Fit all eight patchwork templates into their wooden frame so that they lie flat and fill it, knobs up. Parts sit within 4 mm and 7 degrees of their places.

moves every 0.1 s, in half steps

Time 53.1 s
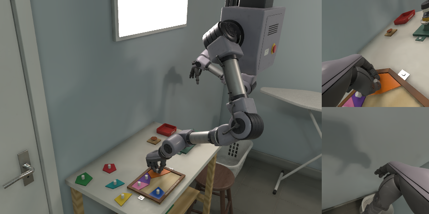C524 R561647704495600503476496597096t515488623i526605624m505606625r484606622l460602603e625629625 L500698517500600503568502427005t515463624i521443626m505442625r488457556l472460551e574608460

L498502504t501494498i500504499m500501499
Lt500498500i500501500
Lt500500499i500499500m500499500
Lt500501500
Li500499500m500498501
Lt500501500i500498500m500498500
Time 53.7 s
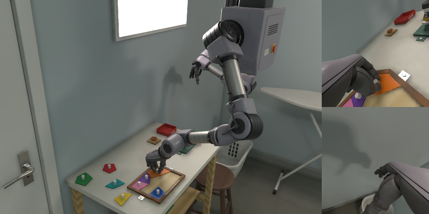C524 R561647704495600503476496597096t515488623i526605624m505606625r484606622l460602603e625629625 L500698518501600502568501427009t515465624i521441626m505441625r488457556l472460551e574609461

L500500500t500503500i500496500m500496500
Lt500506500i501494500m500495500r500501503l500501502
Lt500507500r500501505l501502505
Lt500504500r500501505l501502506
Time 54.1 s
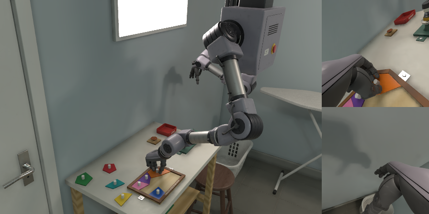C524 R561647704495600503476496597096t515488623i526605624m505606625r484606622l460602603e625629625 L500698518501600503568501427020t515471624i522436626m505436625r488459560l473462554e574609461

Lt500501500r500501505l500501505
Lr500501505l500500504
hold
hold
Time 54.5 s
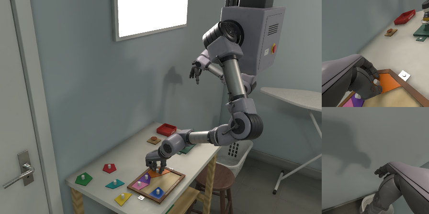C524 R561647704495600503476496597096t515488623i526605624m505606625r484606622l460602603e625629625 L500698518501600502568501427021t515471624i522435626m505436625r489460565l473462559e574609461

L500492500t500503501i500498500m500497500
L500480500500502500500
L494466498498506500500t500502500m500498500
L486458494498512500500
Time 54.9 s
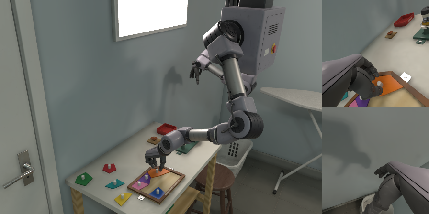C524 R561647704495600503476496597096t515488623i526605624m505606625r484606622l460602603e625629626 L499693517501600502566501425025t515474625i522433626m505433625r489460566l473462559e572606458

L468470485500524500500
L448486475500532500500
L427494467500534500500
L415498463498536500500
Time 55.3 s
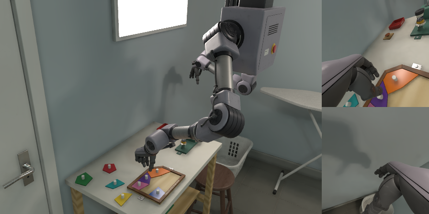C524 R561647704495600503476496597096t515488623i526605624m505606625r484606622l460602603e625629625 L486690511501600501546501411025t515473624i522433626m505433625r489460566l473462559e553598448

L407500458498536500500
L407500458500536500500
L407498458500536500500
L409498460500536500500
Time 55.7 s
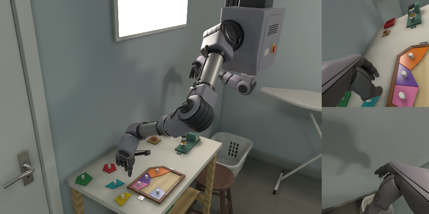C524 R561647704495600503476496597096t515488623i526605624m505606625r484606622l460602603e625629625 L465690502500600500520500402025t515473624i522433626m505433625r489460566l473462559e529593449

L421506467500536500500
L436512473500534500500
L460514483498528502500
L482512492498520502500
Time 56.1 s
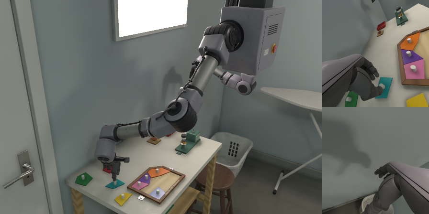C524 R561647704495600503476496597096t515488623i526605624m505606625r484606622l460602603e625629625 L453692497499600500497500400025t515473624i522433626m505433625r489460566l473462559e518600461

L496508496498510500500
hold
hold
hold
hold
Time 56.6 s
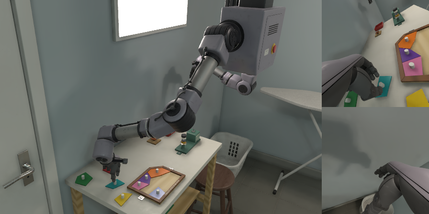C524 R561647704495600503476496597096t515488623i526605624m505606625r484606622l460602603e625629625 L453692497500600500494500400025t515473624i522433626m505433625r489460566l473462559e516602464

L500512498
L500524498502500498500t500498500i500502500m500502500
L502530502t500495499i500503499m500502499
L500528502t500498500i500503500m500502500
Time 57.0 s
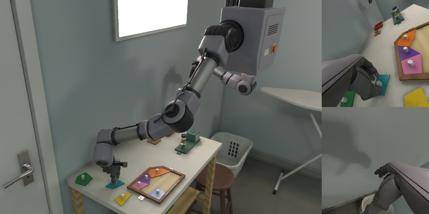C524 R561647704495600503476496597096t515488623i526605624m505606625r484606622l460602603e625629625 L453697497500600501494501400022t515472624i522435626m505435625r489460566l473462559e515605468

L500520500i500502500
L500512500t501496499i500503499m500502499r500500499
L500506500t500500501i500501500m500501500r500500501
Lt500499500i500501500m500501500
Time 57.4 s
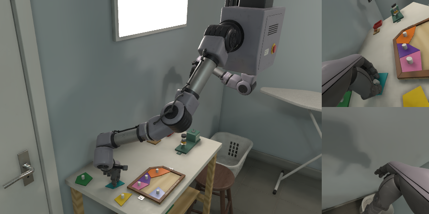C524 R561647704495600503476496597096t515488623i526605624m505606625r484606622l460602603e625629625 L453700497501600501494501400016t515469624i522438625m505436625r489460565l473462559e515607471

Lt500496499i500502500m500502500r500500499l500500499
Lt500493498i500505499m500504499r500500497l500500497
Lt501491497i500506498m500505498
Lt501493498r500500497
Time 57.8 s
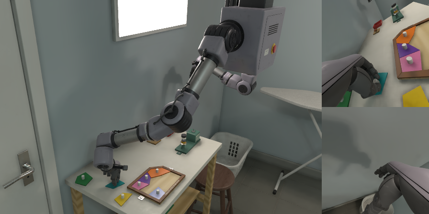C524 R561647704495600503476496597096t515488623i526605624m505606625r484606622l460602603e625629625 L453700497500600500494500400008t515463623i521442624m505440624r489460564l473462557e515607471

Lt501495499i500503499m500503499r500500497l500500498
Lt500496499l500500498
Lr500500497l500500498
Lt500495498i500503499m500503499l500499498
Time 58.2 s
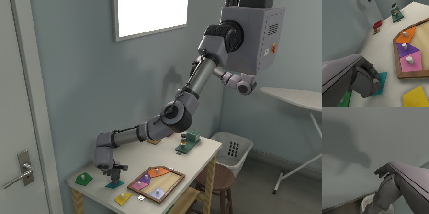C524 R561647704495600503476496597096t515488623i526605624m505606625r484606622l460602603e625629625 L453700497500600500494500400006t516462622i521442624m505440624r489460561l473462554e515607471

L500492500r500499497l500499498
L498484500t500495499r500499497l500499498
L498470498l500499498
L500460500r500499498
